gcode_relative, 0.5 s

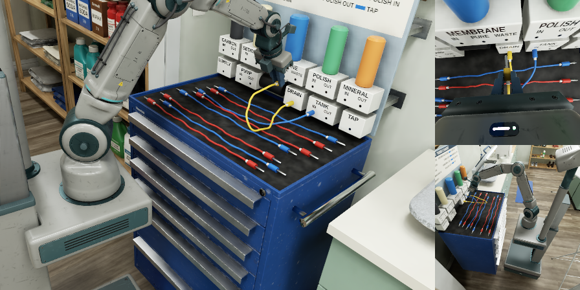R 675 -17 134, 49 7 -87, 13 -99 0, 14. Base. Camera -207 -839 588, 54 67 -51, 81 -58 8

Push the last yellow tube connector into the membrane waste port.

G91 G1 X7.0 Y-0.8 Z-0.7 A0.0 B0.1 C-0.3 S0.3
